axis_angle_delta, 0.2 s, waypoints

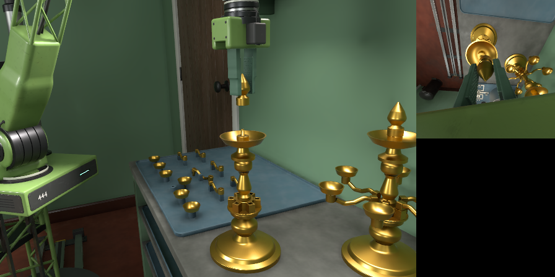R 829 -179 1090, 0 -1 -100, 54 84 -1, 28. Base. Camera 937 -797 1170, -27 93 -25, 96 27 -5

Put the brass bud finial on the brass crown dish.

position: 0.2 -1.7 -0.4; rotation: -0.98 -0.18 -0.03 0.1; gripper: 1.5
base: 0.0 0.0 0.0
